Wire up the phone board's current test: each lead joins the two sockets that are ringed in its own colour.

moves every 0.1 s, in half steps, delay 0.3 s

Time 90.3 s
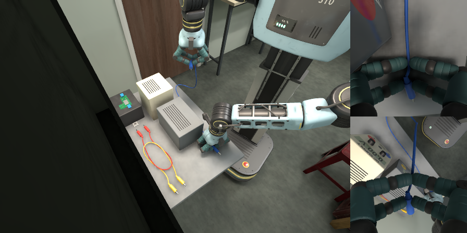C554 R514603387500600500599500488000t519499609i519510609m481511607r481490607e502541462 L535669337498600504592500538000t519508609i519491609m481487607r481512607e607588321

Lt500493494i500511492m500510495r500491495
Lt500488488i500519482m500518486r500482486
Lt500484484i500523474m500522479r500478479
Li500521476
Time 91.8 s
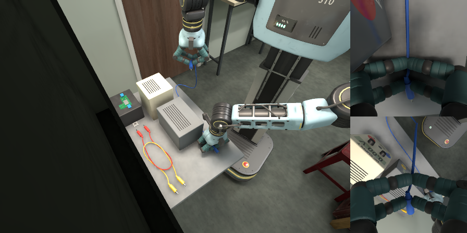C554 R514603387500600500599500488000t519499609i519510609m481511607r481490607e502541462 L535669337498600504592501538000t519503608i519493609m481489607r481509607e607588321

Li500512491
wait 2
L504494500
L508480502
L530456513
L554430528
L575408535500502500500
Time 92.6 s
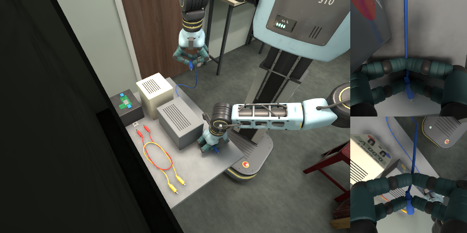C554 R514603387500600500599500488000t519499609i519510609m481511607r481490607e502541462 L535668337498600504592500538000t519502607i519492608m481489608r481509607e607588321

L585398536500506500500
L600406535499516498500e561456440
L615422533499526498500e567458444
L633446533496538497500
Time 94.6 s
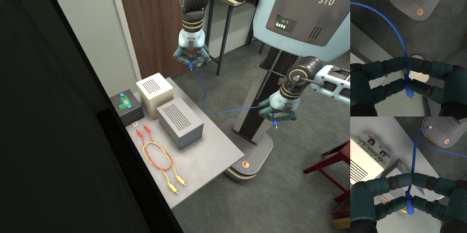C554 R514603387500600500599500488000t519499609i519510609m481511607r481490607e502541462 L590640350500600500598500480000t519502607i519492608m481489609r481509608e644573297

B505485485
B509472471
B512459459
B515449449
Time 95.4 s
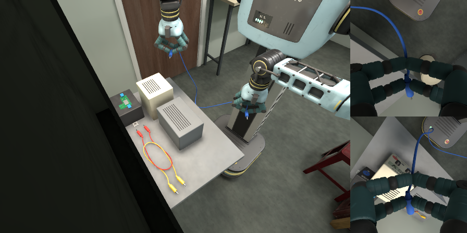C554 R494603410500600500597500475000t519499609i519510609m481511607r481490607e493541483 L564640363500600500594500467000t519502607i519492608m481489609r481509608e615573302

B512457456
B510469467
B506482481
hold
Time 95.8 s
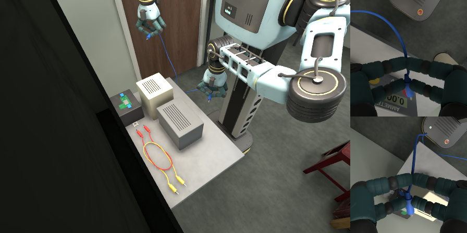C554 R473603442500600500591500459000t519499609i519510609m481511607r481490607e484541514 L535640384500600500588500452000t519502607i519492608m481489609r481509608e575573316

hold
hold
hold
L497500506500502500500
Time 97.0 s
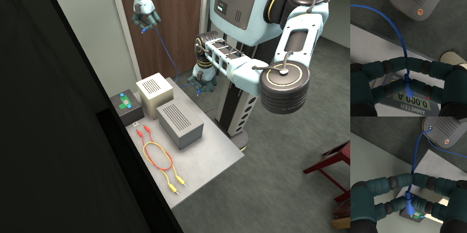C554 R469603451500600500589500455000t519499609i519510609m481511607r481490607e482541527 L528640391500600500585500448000t519502607i519492608m481489609r481509608e561573323

hold
hold
hold
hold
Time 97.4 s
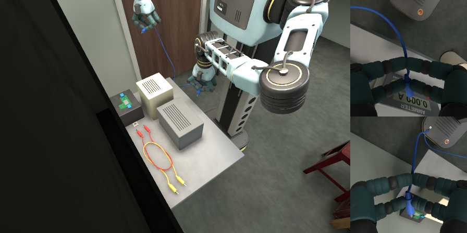C554 R468603451500600500589500455000t519499609i519510609m481511607r481490607e482541527 L528640391500600500585500448000t519502607i519492608m481489609r481509608e561573323

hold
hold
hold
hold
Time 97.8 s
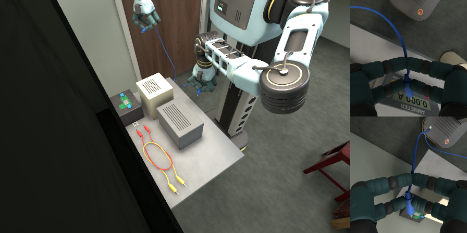C554 R469603451500600500589500455000t519499609i519510609m481511607r481490607e482541527 L528640391500600500585500448000t519502607i519492608m481489609r481509608e561573323

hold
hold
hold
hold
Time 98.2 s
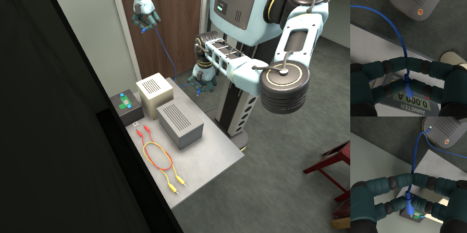C554 R469603451500600500589500455000t519499609i519510609m481511607r481490607e482541527 L528640391500600500585500448000t519502607i519492608m481489609r481509608e561573323

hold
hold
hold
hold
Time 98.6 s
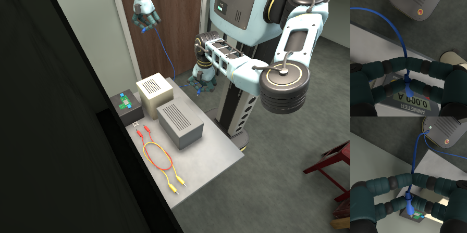C554 R469603451500600500589500455000t519499609i519510609m481511607r481490607e482541527 L528640391500600500585500448000t519502607i519492608m481489609r481509608e561573323

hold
R503520485495508491500
R503542467492516481500
R503576442485526467500
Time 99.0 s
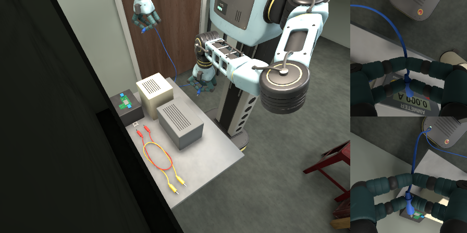C554 R469603451500600500589500455000t519499609i519510609m481511607r481490607e482541527 L528640391500600500585500448000t519502607i519492608m481489609r481509608e561573323

R501598422480532459500
R502614410473538453500
R502622406469540451500
R501624404466542453500
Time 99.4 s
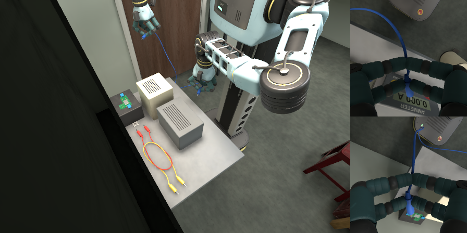C554 R469610446511599495585489448000t519499609i519510609m481511607r481490607e479542523 L528640391500600500585500448000t519502607i519492608m481489609r481509608e561573323

R501624404462542455500
R498624403459542458500
R497624402456542460500
R494624404453540464500
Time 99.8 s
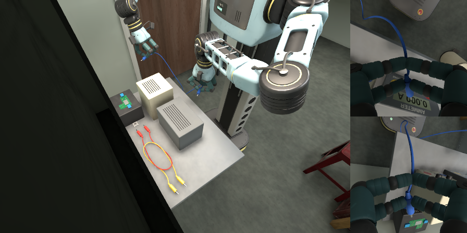C554 R469628431533591477566460436000t519499609i519510609m481511607r481490607e472550514 L528640391500600500585500448000t519502607i519492608m481489609r481509608e561573323

R492618409454538470500
R484594427466528479500
R478564451478518489500
R480534472
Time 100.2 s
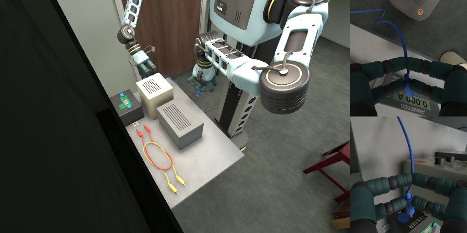C554 R469647415545574450540433437000t519499609i519510609m481511607r481490607e469566506 L528640391500600500585500448000t519502607i519492608m481489609r481509608e561573323

hold
hold
hold
hold
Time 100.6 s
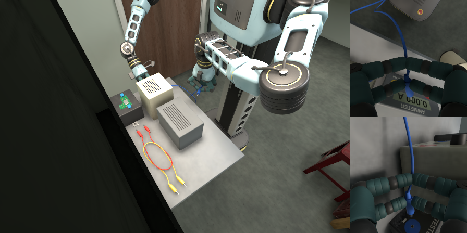C554 R466657407545564438529424442000t519499609i519510609m481511607r481490607e470580499 L528640391500600500585500448000t519502607i519492608m481489609r481509608e561573323

hold
hold
hold
hold
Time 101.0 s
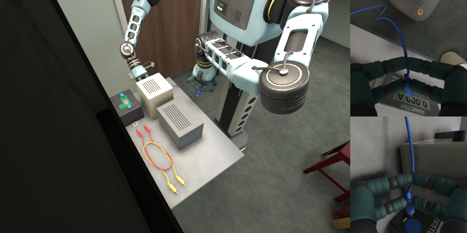C554 R466657406544564437529423443000t519499609i519510609m481511607r481490607e471581499 L528640391500600500585500448000t519502607i519492608m481489609r481509608e561573323

R501498502
hold
hold
hold
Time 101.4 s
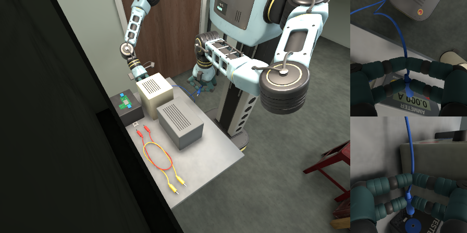C554 R466657406544564437529423443000t519499609i519510609m481511607r481490607e471581499 L528640391500600500585500448000t519502607i519492608m481489609r481509608e561573323

hold
hold
hold
hold
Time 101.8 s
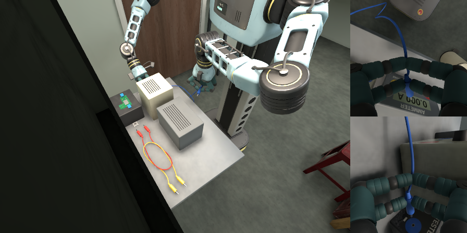C554 R465657406544564437529423443000t519499609i519510609m481511607r481490607e471581499 L528640391500600500585500448000t519502607i519492608m481489609r481509608e561573323

hold
hold
hold
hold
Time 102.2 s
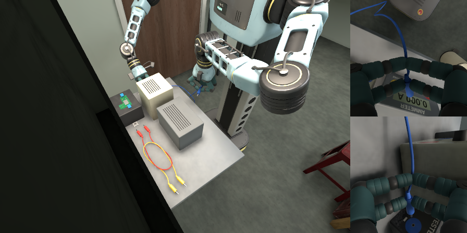C554 R465657406544564437529423443000t519499609i519510609m481511607r481490607e471581499 L528640391500600500585500448000t519502607i519492608m481489609r481509608e561573323

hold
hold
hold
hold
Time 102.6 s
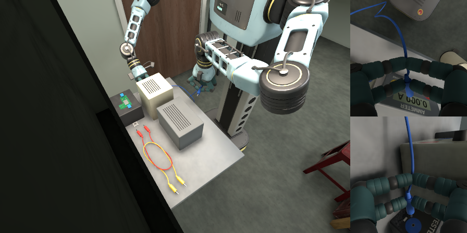C554 R465657406544564437529423443000t519499609i519510609m481511607r481490607e471581499 L528640391500600500585500448000t519502607i519492608m481489609r481509608e561573323

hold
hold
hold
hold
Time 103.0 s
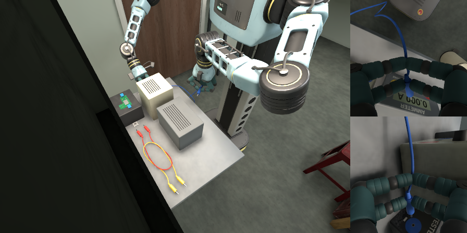C554 R465657406544564437529423443000t519499609i519510609m481511607r481490607e471581499 L528640391500600500585500448000t519502607i519492608m481489609r481509608e561573323

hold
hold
R497498495498502496500
R492498489496502493500
R483496482494504489500
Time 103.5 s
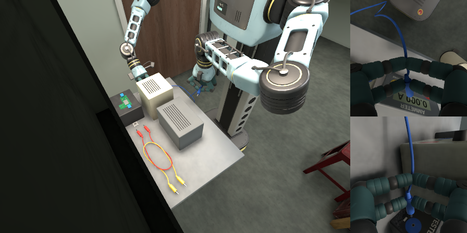C554 R465657406544564437529423443000t519499609i519510609m481511607r481490607e471581499 L528640391500600500585500448000t519502607i519492608m481489609r481509608e561573323

R479496477492504489500
R477496478492504489500
R481498481
R483498484
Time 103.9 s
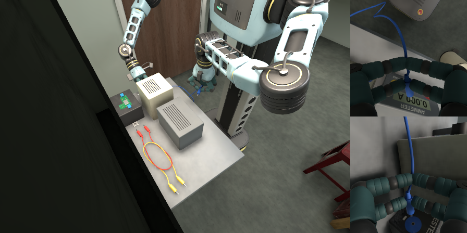C554 R464657405546561435525421444000t519499609i519510609m481511607r481490607e471582497 L528640391500600500585500448000t519502607i519492608m481489609r481509608e561573323

R485498490
R489498492
R490498494
hold
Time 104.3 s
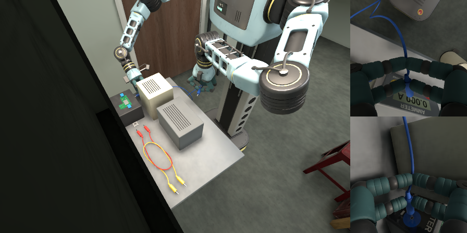C554 R460657401548557433521419446000t519499609i519510609m481511607r481490607e471585493 L528640391500600500585500448000t519502607i519492608m481489609r481509608e561573323

hold
hold
hold
hold
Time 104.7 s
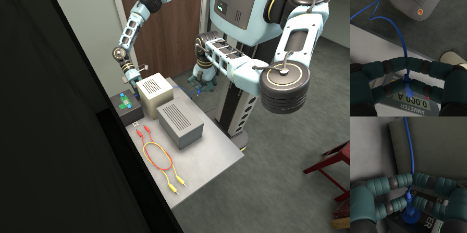C554 R459657401547557433521419446000t519499609i519510609m481511607r481490607e471585491 L528640391500600500585500448000t519502607i519492608m481489609r481509608e561573323

R496498497
R495498496
R492498493
R488498490
R485498490
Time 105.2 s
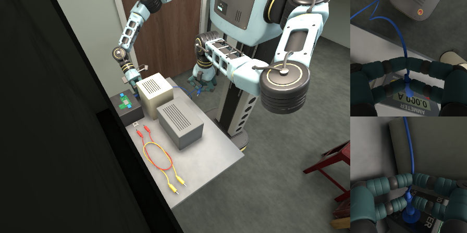C554 R459657401547557433521419446000t519499609i519510609m481511607r481490607e471585490 L528640391500600500585500448000t519502607i519492608m481489609r481509608e561573323

R483498489
R484500491
R485498490
hold
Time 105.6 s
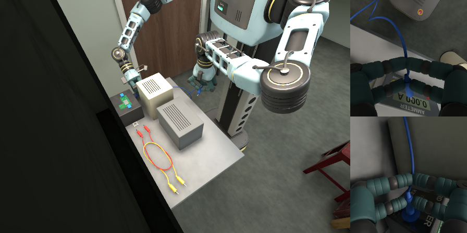C554 R458657400547557433521419446000t519499609i519510609m481510607r481490607e472586489 L528640391500600500585500448000t519502607i519492608m481489609r481509608e561573323

hold
R486500491
hold
hold
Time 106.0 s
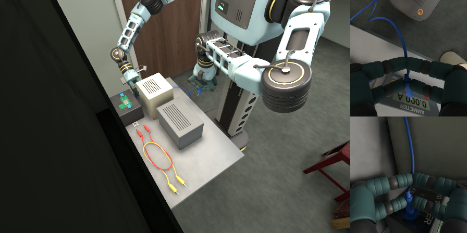C554 R457657399547557433521419446000t519499609i519510609m481510607r481490607e472586487 L528640391500600500585500448000t519502607i519492608m481489609r481509608e561573323

hold
R494500497t500500496i500502500m500499501r500500502 L492508502498508492500
R500500500t500480500i500509500m500509503r500491504 L486516508493518483500
R503500501t500477500i500510499m500510502r500490504 L476528515487532471500
Rt500486502i500506500m500510502r500490503 L471536522481542465500
Rt500498501m500504500r500496500 L470540529477546460500
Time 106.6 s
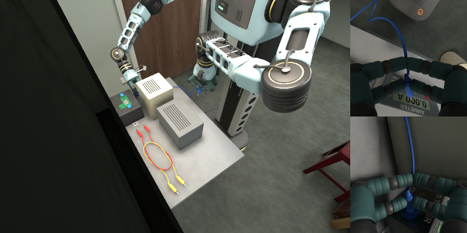C554 R457657399547557432521419446000t519499608i519510609m481510608r481490607e472586487 L528640391500600500585500447000t519502607i519492608m481489609r481509608e561573323

R508494507i500499500m500499499r500501499 L471542534472548461500
R506490515t500502500 L466542534468548461500
R504482525500498500500 L463544529467550463500
R500458538506488503500 L459544524464548467500
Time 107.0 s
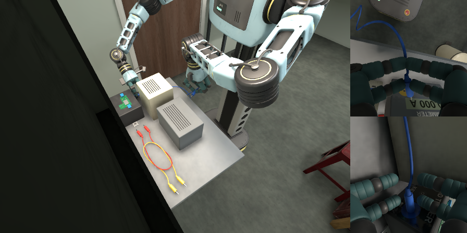C554 R456657399547557433521419446022t519480609i519518609m481520610r481480610e471586488 L524645393516598490572481433000t519502607i519492608m481489609r481509608e548575332

R499434544512476510500m500499500 L457544521464544471500
R497414529518460517500 L462536509473532480500
R497404506522448524500e478418455 L467526497
R497402486526440531500 L479516491
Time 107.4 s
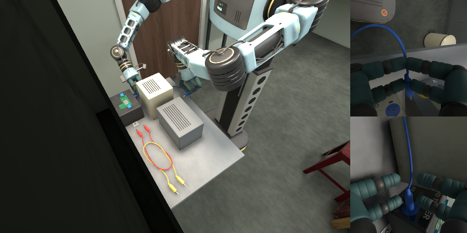C554 R457655402548558434522419446019t519482609i519517609m481518609r481482609e471584492 L518652397531589467546456423000t519502607i519492608m481489609r481509608e534579350

R498406471524436537500
R506414465521434539500 L497504495499502503500
R515426460515432542500
R529440453511432542500
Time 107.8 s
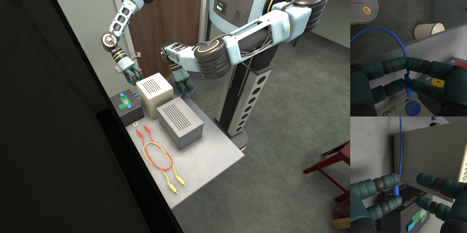C554 R456642406554569452543428446019t519482609i519517609m481517609r481482609e468572489 L512657398534581453530443424000t519502607i519492608m481489609r481509608e529581363

R541454444506430545500 L503498501
R552466436501430545500
R558474430497430545500
R562476428491430543500
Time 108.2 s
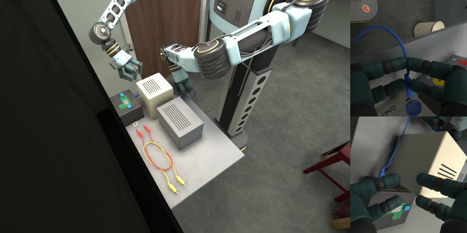C554 R457630400550584478574445461019t519482609i519517609m481517609r481482609e467562476 L512657397533581452530443424000t519502607i519492608m481489609r481509608e529581363

R561478427486430542500
R562478426481428540500
R562480426475428538500
R564486436471426536500
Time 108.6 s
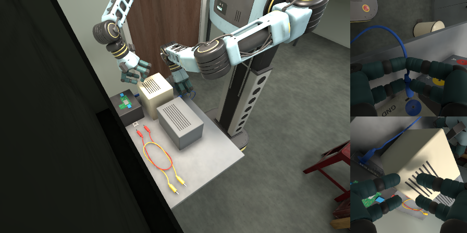C554 R465626390534594493594466494019t519482609i519517609m481517609r481482609e470555465 L512657397533582452530443424000t519502607i519492608m481489609r481509608e529581363

R560496452471430531500
R546522471477448521500
R529542487
R513548495
